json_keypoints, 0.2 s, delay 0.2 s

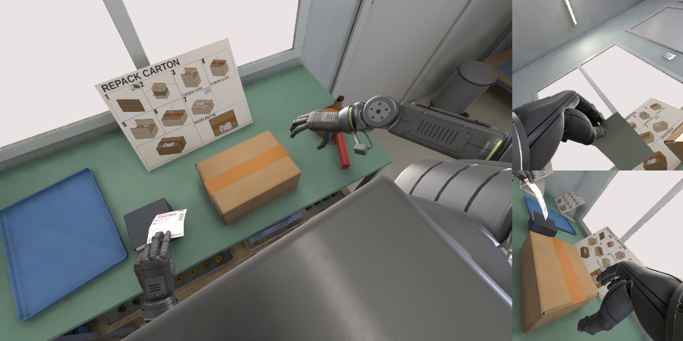R 377 -366 1021, 19 15 -97, 78 58 24, 67, tips 12 1 104, 17 80 105, 3 82 105, -10 80 102, -24 82 89. L 326 57 1030, 87 -33 -36, -33 14 -93, 0, tips 12 -34 104, 19 -44 105, 5 -44 105, -8 -35 48, -18 -34 43. Base. Head -32 60. Camera 106 -36 1563, 42 -26 -87, -52 -85 0
{"right": {"points": [354.4, -383.7, 1137.6, 343.2, -390.7, 1010.6, 411.3, -340.3, 1031.9], "thumb": [12.4, 1.4, 104.3], "index": [17.3, 80.5, 105.4], "middle": [3.4, 82.2, 105.3], "ring": [-10.5, 80.4, 101.9], "little": [-23.6, 82.3, 88.7]}, "left": {"points": [221.4, 97.3, 1072.8, 322.9, 58.8, 1020.8, 329.5, 56.0, 1039.5], "thumb": [11.6, -34.3, 103.8], "index": [19.3, -43.8, 105.4], "middle": [4.8, -44.0, 104.6], "ring": [-8.1, -35.1, 48.5], "little": [-18.1, -34.3, 43.5]}, "base": [0.0, 0.0, 0.000], "head": [-0.553, 1.052]}

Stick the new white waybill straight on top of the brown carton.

{"right": {"points": [368.7, -377.7, 1141.3, 361.2, -384.1, 1016.4, 416.2, -340.6, 1031.5], "thumb": [12.4, 10.2, 104.3], "index": [17.3, 74.3, 105.4], "middle": [3.4, 74.5, 105.3], "ring": [-10.5, 71.2, 101.9], "little": [-23.6, 77.4, 90.2]}, "left": {"points": [304.7, 34.5, 1101.4, 371.0, -54.0, 1053.7, 373.4, -60.1, 1072.6], "thumb": [10.7, -40.0, 101.8], "index": [18.8, -41.5, 104.6], "middle": [4.7, -41.6, 103.5], "ring": [-8.2, -34.4, 48.4], "little": [-17.9, -34.3, 43.4]}}
